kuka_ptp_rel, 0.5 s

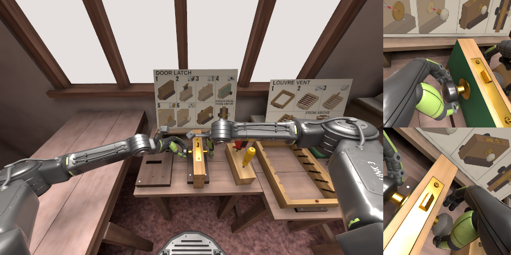R joints 86 33 -101 110 50 -76 84, 483 -89 89, -10 -5 -99, 99 1 -10, 60, tips 15 6 124, 24 82 125, 6 81 125, -10 40 66, -21 39 60. L joints 60 47 -80 111 50 -41 93, 467 35 88, -14 -71 -69, -98 -1 22, 39, tips 15 -19 124, 24 -73 125, 6 -73 125, -10 -43 56, -22 -42 51. Torso joints 419. Base. Head 0 43. Camera 106 1 592, 72 0 -69, 0 -100 0

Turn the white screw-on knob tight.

R: PTP_REL {A1 1.04, A2 1.57, A3 0.79, A4 7.23, A5 0.34, A6 -4.27, A7 3.74}
R: GRIP(54.0)
R: SET_thumb({thumb_x 0.1, thumb_y 0.2, thumb_z 0.0})
L: PTP_REL {A1 0.04, A2 -0.02, A3 0.01, A4 -0.05, A5 0.09, A6 -0.01, A7 -0.06}
L: GRIP(23.9)
